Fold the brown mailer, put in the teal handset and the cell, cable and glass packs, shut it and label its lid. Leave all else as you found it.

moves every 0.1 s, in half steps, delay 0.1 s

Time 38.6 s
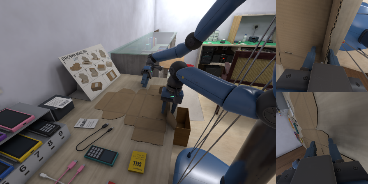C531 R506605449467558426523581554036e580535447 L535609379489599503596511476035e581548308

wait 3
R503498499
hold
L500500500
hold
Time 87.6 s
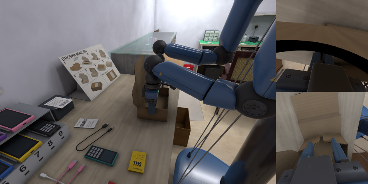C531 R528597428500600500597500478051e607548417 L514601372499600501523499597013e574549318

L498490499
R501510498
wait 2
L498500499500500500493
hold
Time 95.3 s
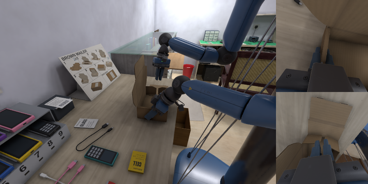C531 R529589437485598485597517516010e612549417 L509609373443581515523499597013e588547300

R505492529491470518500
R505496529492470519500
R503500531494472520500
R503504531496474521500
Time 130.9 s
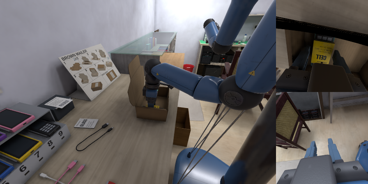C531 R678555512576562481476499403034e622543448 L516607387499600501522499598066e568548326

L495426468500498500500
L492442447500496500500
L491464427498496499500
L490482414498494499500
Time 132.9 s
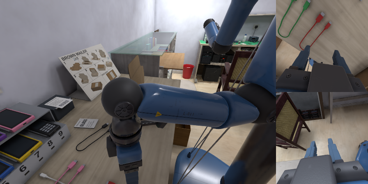C531 R678555512576562481476499403034e622543448 L492592298499600501478498597066e569548314

L467508409497484501500
L464510409497484501500
L463510411500486500500
L463510411500486500500
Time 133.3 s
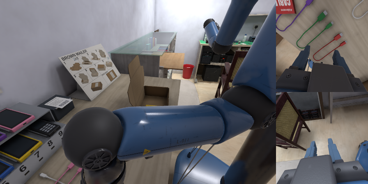C531 R678555512576562481476499403034e622543448 L484594278499600501466499594066e558546307

L465508408497484501500
L467508409497484501500
L466510413499486502500
L468514414499488502500
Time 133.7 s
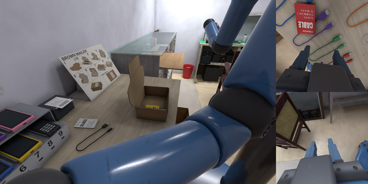C531 R678555512576562481476499403034e622543448 L477596258499600501455499589066e546541297

L474520413500490500500
L483520431500492500500
L492510468
L497502493
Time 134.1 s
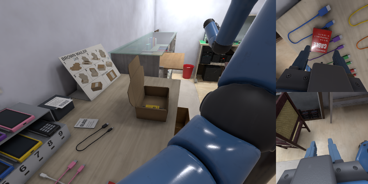C531 R678555512576562481476499403034e622543448 L471600240499600501448499585066e535533285

hold
hold
hold
L507520504500500500506
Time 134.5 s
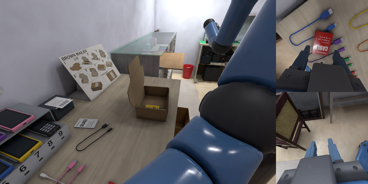C531 R678555513576562481476499403034e622543448 L470600240499600501448499585066e535533285

L514538507
L514544507
L508540506
L505534503
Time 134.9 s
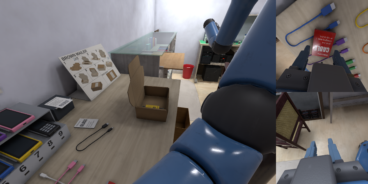C531 R678555512576562481476499403034e622543448 L473607241499600501448499585067e537534286

L502522501
L500510500
hold
L500500500
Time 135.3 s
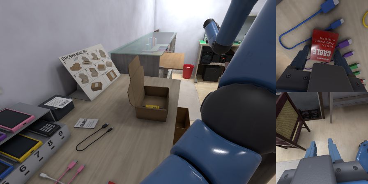C531 R678555512576562481476499403034e622543448 L473612241499600501448499585072e536534286

L500500500
hold
L500498500500500500479
hold
L501496498
hold
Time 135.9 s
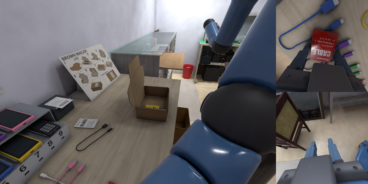C531 R678555512576562481476499403034e622543448 L473612241499600501448499585065e536534286

hold
hold
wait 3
L500492500
L500484500
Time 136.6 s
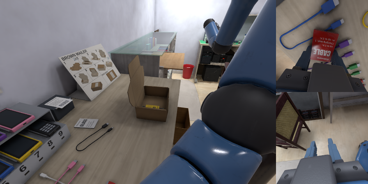C531 R678555512576562481476499403034e622543448 L473612241499600501448499585056e536534286

L501470503
L502458508
L503452514
L504454519
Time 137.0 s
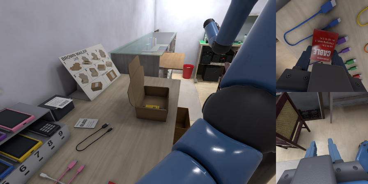C531 R678555512576562481476499403034e622543448 L473604242499600501448499585056e539536288

L503472514
hold
L500500500500500500500
hold
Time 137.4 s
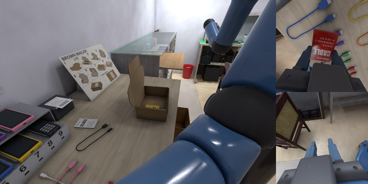C531 R678555512576562481476499403034e622543448 L474599245499600501448499585056e540537289

hold
L512492539500506500500
L526486580500514500500
L534486594500516500500
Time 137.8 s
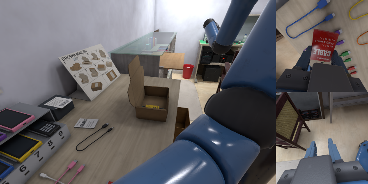C531 R678555512576562481476499403034e622543448 L475599248499600501449499586056e542538292

L535484592500516500500
L533484591500516500500
L532484593501516498500
R499498497 L531486595501516498500
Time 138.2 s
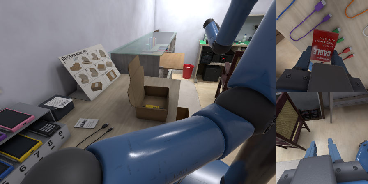C531 R678555513576562481476499403034e622543448 L483595271499600500462500592056e557546306

L533488596503516499500
L532492593503518499500
L530494592500520500500
L529494594500520500500
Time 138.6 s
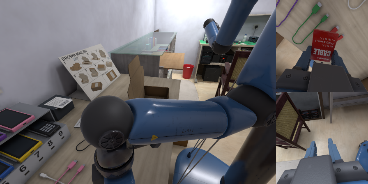C531 R678555512576562481476499403034e622543447 L489593289499600500472499596056e565548312

L528494595503520499500
L528496593503520499500
L530500589500520500500
L530500589500520500500
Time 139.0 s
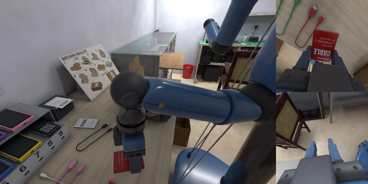C531 R678555512576562481476499403034e622543447 L496591310499600500487500599056e574549315

L527496590503520499500
L528496593503520499500
L530498596501518498500
L530498596500518500500
